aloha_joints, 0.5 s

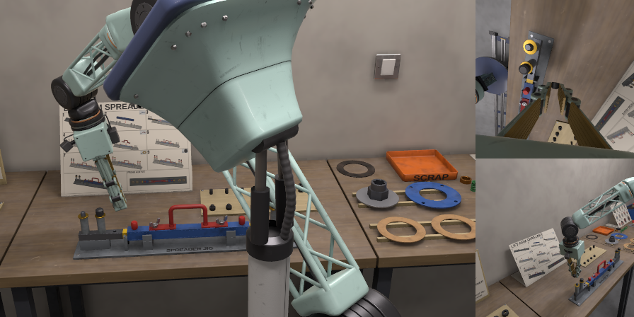R joints -12 39 85 -13 63 -53, 847 105 104, -8 -22 -97, 95 -33 0, 20. Torso joints 17. Base. Camera -490 549 869, 77 -48 -42, -53 -85 0
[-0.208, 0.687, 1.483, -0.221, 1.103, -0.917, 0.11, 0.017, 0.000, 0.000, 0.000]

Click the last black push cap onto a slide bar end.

[-0.494, 0.833, 1.268, -0.723, 1.658, -0.792, 0.00, 0.017, 0.000, 0.000, 0.000]
